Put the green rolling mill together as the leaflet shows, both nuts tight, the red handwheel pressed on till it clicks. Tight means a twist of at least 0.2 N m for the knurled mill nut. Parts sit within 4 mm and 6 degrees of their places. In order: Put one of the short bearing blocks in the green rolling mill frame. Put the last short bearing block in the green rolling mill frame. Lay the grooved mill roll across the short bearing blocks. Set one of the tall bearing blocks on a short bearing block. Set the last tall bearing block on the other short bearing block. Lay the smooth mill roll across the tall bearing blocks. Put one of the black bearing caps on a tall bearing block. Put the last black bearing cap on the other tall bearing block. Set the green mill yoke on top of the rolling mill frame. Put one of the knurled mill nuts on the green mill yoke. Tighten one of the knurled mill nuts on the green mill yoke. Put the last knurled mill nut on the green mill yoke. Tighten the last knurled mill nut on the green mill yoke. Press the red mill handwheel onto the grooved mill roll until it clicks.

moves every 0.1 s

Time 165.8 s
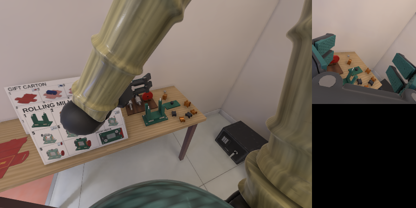C540 R480549345537507593592483464112e542458295

hold
B500500495
B500500482
B500500465
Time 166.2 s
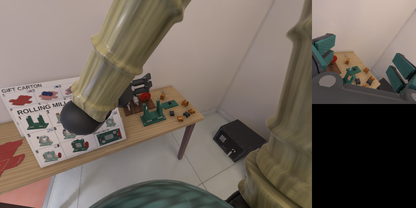C540 R480549345537507593592483464112e541458295

R502500500 B500500450
B500500440
B500500435
B500500435
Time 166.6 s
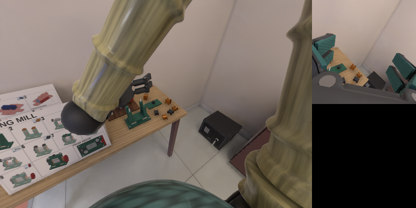C540 R481549345537507593592483464112e540458296

B500500441
B500500452
B500500468
B500500485
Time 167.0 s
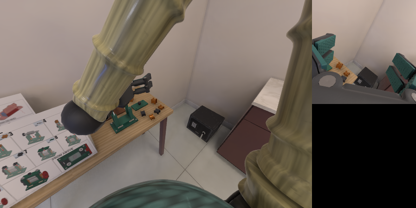C540 R481549345537507593592483464112e541458295

R498500499
hold
hold
hold
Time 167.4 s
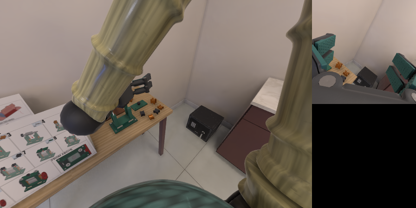C540 R480549344537507593592483464112e542458295

R504496507499497501460
R509494516497493502460
R518500529495489503460
R523510539493486504460
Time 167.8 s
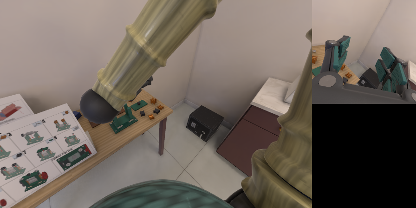C540 R485549354526513596596485476064e555459299

R524517543492485504474
R524520543492485503500
R524522541492484503500
R524525541492484503500
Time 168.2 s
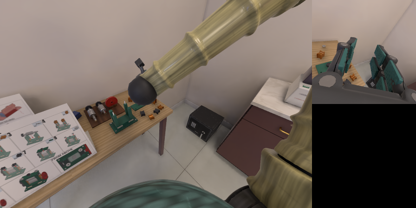C540 R496558372503525597599488500042e586470310

R524527540492484502500
R523529539491484501500
R521532537491484501500
R520535536491484501500
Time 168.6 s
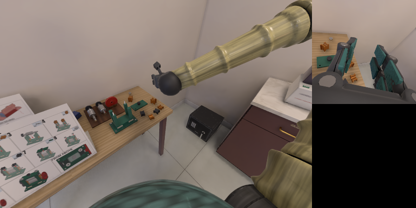C540 R505571388482538591597491523042e616489316

R518538533491484500500
R516541530492484499500e540540503
R513544525492484499500e530535503
R511547522491484499500e522530505
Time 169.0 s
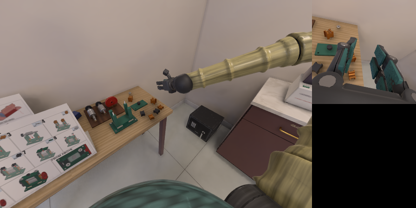C540 R511589400463549579589495546042e633506318

R508550517491484498500
R505552512492484497500
R501553508492484497500
R500551505491484496500
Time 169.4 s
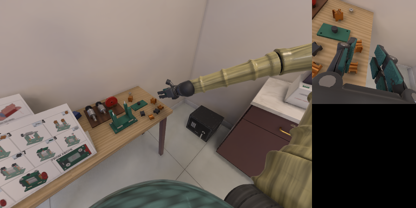C540 R513612405448559562576498565042e636515323

R500545502493487496500
R498537500495490497500
R498527500
R499517501499498499500
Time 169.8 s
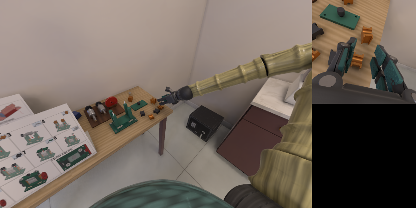C540 R512626406444565551567500574042e631518330

R500508501
R498501500
hold
hold
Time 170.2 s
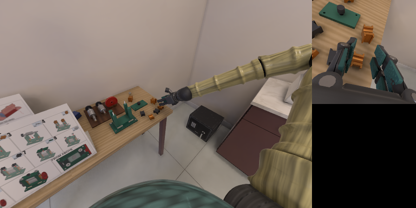C540 R512627406444565551567500574042e631519331

R498507500
R495514500500500501500
R494519501
R494520502
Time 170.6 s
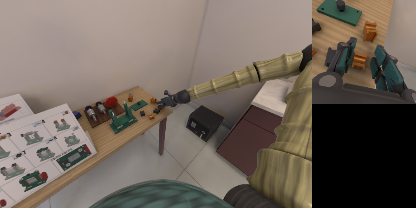C540 R510634406443565551567500574042e631525334

R495518502
R497514501
R499507500
hold
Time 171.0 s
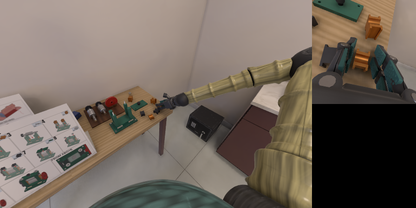C540 R509638407443565551567500574042e632532338

R499500500
R499500500499500500477
hold
hold
